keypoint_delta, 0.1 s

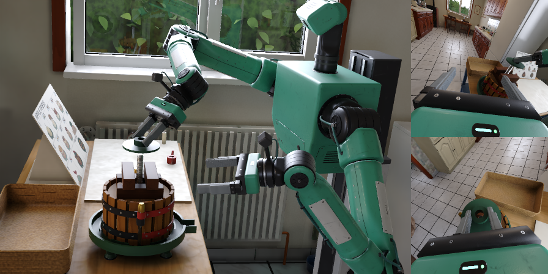R -134 491 1401, -59 65 -48, -63 0 77, 38. L 40 489 1175, -96 20 17, 15 -13 98, 110. Base. Camera 801, 2 32 95, 100 -7 0

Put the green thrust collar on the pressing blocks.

R499510497476500528524500470 L500499501500501500500500500 B500500500
